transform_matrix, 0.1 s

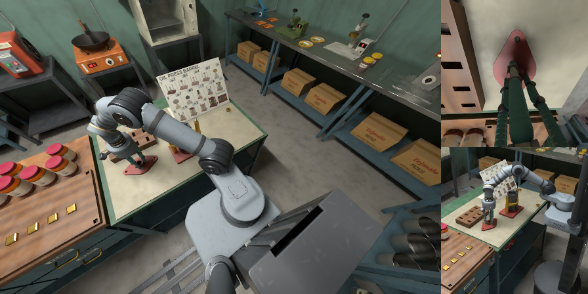R 548 288 39, 1 1 -100, -71 -71 -1, 39. Base. Camera -1 130 746, 46 -31 -83, -56 -83 0
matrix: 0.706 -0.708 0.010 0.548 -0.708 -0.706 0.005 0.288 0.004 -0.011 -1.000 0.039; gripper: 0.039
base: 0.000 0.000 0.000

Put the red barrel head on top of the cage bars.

matrix: 0.702 -0.712 0.009 0.547 -0.712 -0.702 0.005 0.287 0.003 -0.010 -1.000 0.042; gripper: 0.030
